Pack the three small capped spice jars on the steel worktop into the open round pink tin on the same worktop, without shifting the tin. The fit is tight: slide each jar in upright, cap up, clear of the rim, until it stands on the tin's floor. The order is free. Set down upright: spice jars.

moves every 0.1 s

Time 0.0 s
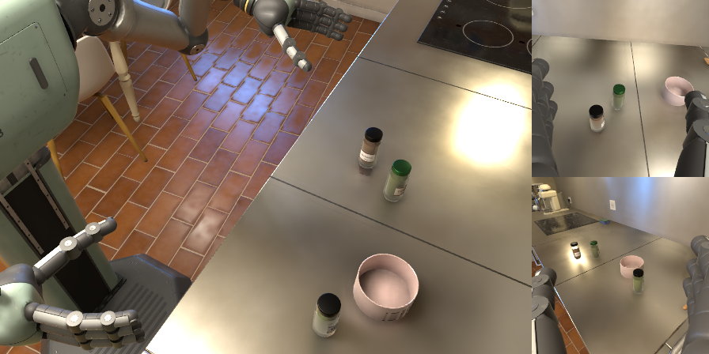C550 R453625316592508538539498408126t500425645i523574647m500574647r477574647e338674292 L525626436581530449447499415126t500576645i523426647m500426647r477426647e448664507

R499499500 L499499500
Li500498499r500498499
Li500490495r500490495
Li500486493r500486493
Li500480489r500480489
Li500485491r500485491
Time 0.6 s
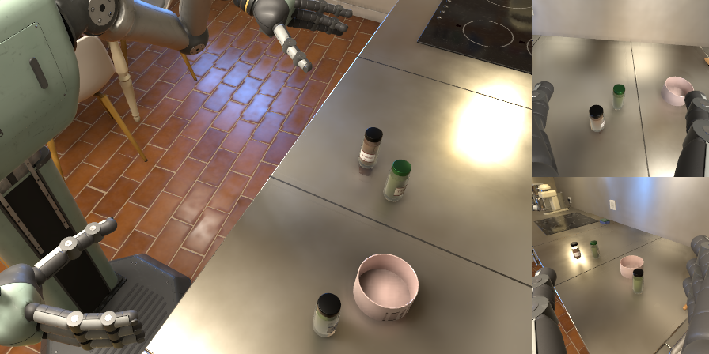C550 R453625316592508538539498408126t500425645i523574647m500574647r477574647e338674292 L525626436581530449447499415126t500576645i523408638m500426647r477408638e448664507

Li500487491r500487491
Li500491493r500491493
hold
hold
L499499499497500502500t500496500m500504500e499497504
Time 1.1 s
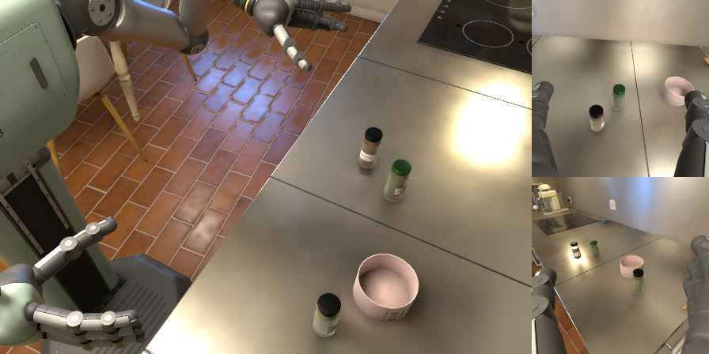C550 R453625316592508538539498408126t500425645i523574647m500574647r477574647e338674292 L525626436581530449447498415126t500575645i523398630m500426647r477398630e448664507

L501499496493499505500t500493500m500508500e497490511
L504499491486499511500t500490500m500510500e496481519
L507499485478498517500t500489500m500510500e497473523
L509499480472497521500t500491500m500510500e502474518
L509499478470496524500t500492500m500510500
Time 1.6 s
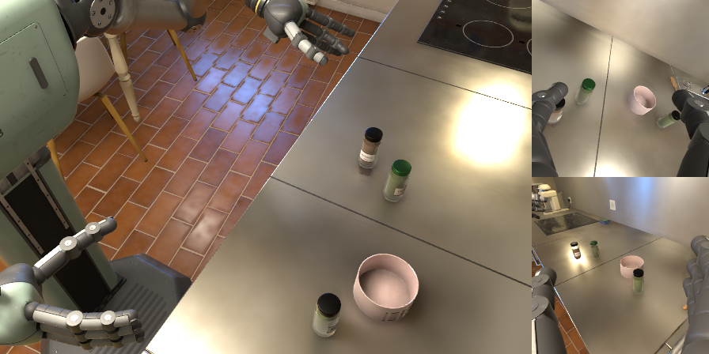C550 R453625316592508538539498408126t500425645i523574647m500574647r477574647e338674292 L529626428574533441458454422102t500562646i523398630m500442647r477398630e447653516

L508499478470496526500t500494500m500511500
L506500477471495527500t500494499m500511500
L504500476472494528500t500494499m500511500
L503500476473493528500t500493499m500511500
L501501475474492529500t500492500m500505500
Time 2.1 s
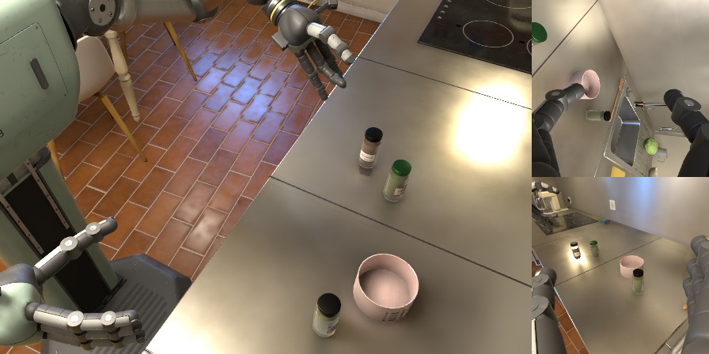C550 R453625316592508538539498408126t500425645i523574647m500574647r477574647e338674291 L532627417565535432498412452080t500554645i523398630m500456647r477398630e455646515

L500502474474491530500t500491500m500505500e517490493
L499502474475490530500t500491500e517493491
L499502474476490531500t500491500m500503500e518494489
L498503474477489531500t500499500m500506499e519496486
L496503474477488531500t500491499i500502501m500518497r500502501e518502483
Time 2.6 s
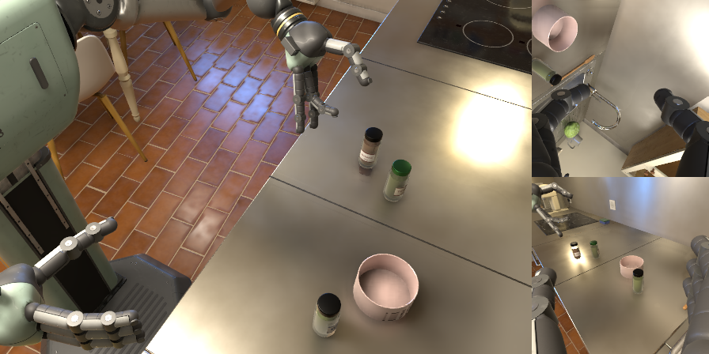C550 R453625316592508538539498408126t500425645i523574647m500574647r477574647e338674292 L532629401557539427559420503062t500544645i523398630m500464646r477398630e465642510

L495504475478487531500t500498500i500499499m500499500r500499499e518506479
L495504474478487531500t500497500m500499501
L495505474479486531500m500491501
L494506474479485531500i500496497r500496496
L493506474479484531500r500497497
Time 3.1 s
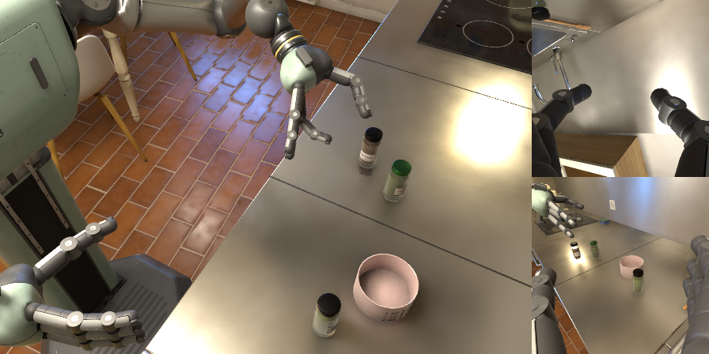C550 R453625316592508538539498408126t500425645i523574647m500574647r477574647e338674292 L530632388553541426584467542059t500540645i523399631m500463647r477399631e474646497

L492507474479484531500
L492507475480484531500i500499499e512503479
L492508475480483531500e512501479
L491507476480481530500e512498481
L491509476480481530500e511500480
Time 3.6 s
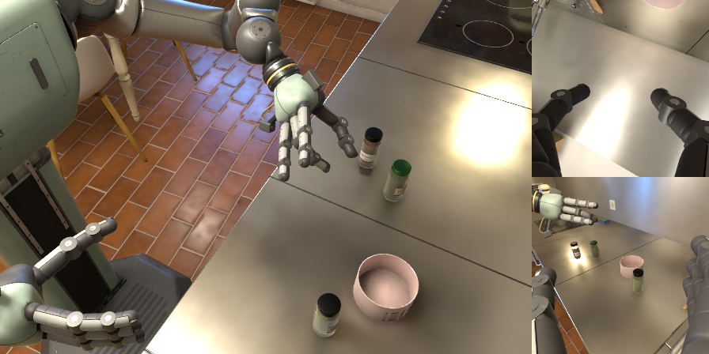C550 R453625316592508538539498408126t500425645i523574647m500574647r477574647e337674292 L526637373553544428561539569060t500540645i523397629m500462646r477400631e480648485

L491509477479481529500e507506476
L491510476479480529500e508503478
L491510477480480529500e508502477
L491511479480479528500e508501478
L491512480480479527500e506502478
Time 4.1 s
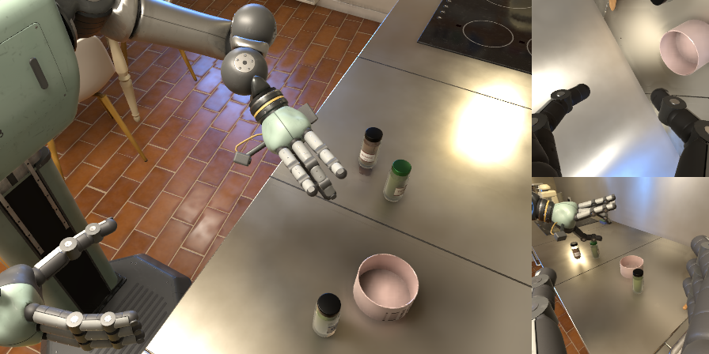C550 R453625316592508538539498408126t500425645i523574647m500574647r477574647e337674292 L521643360556547432501582558060t500540645i523397629m500462646r477400631e485649473

L492511481481480525500e505503477
L493509485484484520500e504499483
L495506490489488514500e504497489
L497503495494493508500e503498493
hold
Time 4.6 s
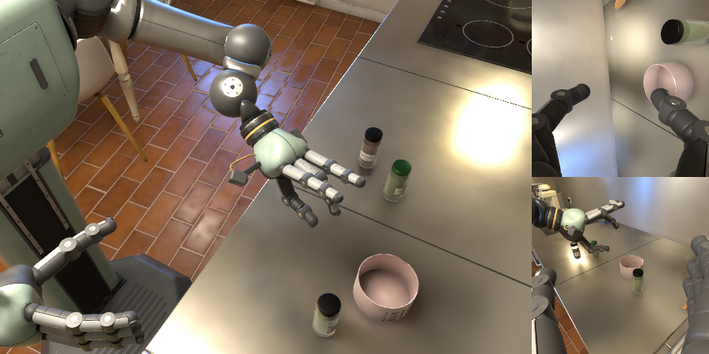C550 R453625316592508538539498408126t500425645i523574647m500574647r477574647e337674292 L519647354558549435467587536060t500540645i523397629m500462646r477400631e487649465

hold
hold
hold
hold
L498498502
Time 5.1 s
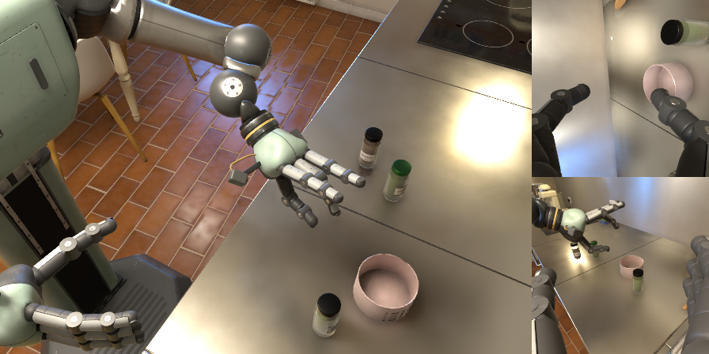C550 R453625316592508538539498408126t500425645i523574647m500574647r477574647e338674292 L519647354558549435467587536060t500540645i523397629m500462646r477400631e487649465

hold
hold
hold
L498501499498498502500
L497503497495495506500
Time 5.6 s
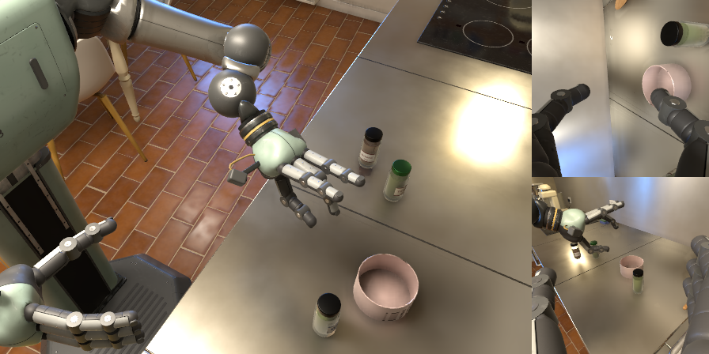C550 R453625316592508538539498408126t500425645i523574647m500574647r477574647e338674292 L519647354559549435466587535060t500540645i523397629m500462646r477400631e487649465

L496506493491490511500e502499492
L495508489487485514500e503500487
L495510487484482517500
L494512487483481519500
L495512488483481518500
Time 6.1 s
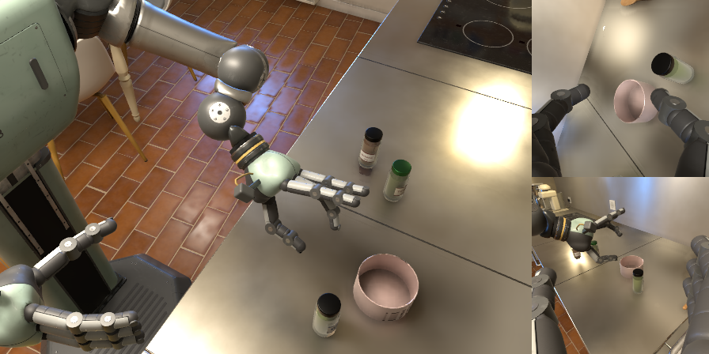C550 R453625316592508538539498408126t500425645i523574647m500574647r477574647e338674292 L517652348562550440438578500060t500540645i523397629m500462646r477400631e486652456

L495513489483480517500
L495513490482480517500e477532469
L495513490482480516500e466542470
L496515491482479516500e468537481
L496514492482478515500e481520497
